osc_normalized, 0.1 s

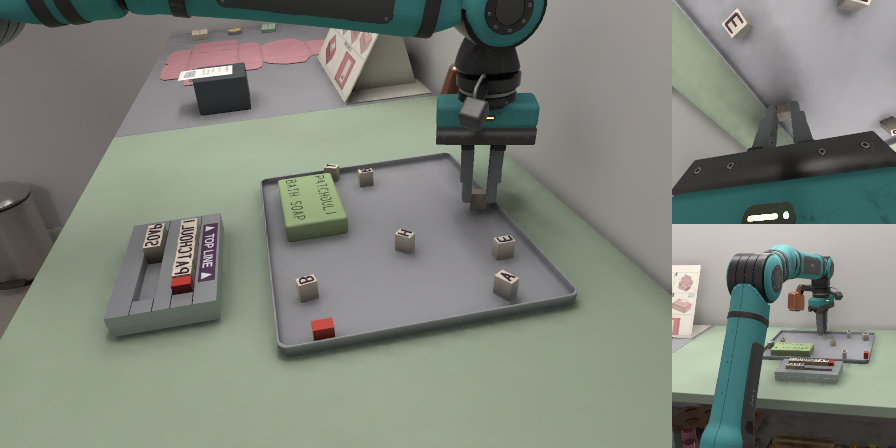R 885 114 34, 0 0 -100, -99 11 0, 19. Camera 769 -464 349, -10 85 -52, 99 7 -8

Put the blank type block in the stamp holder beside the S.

[-0.032, -0.009, 0.071, -0.002, 0.005, 0.014, 1.00]
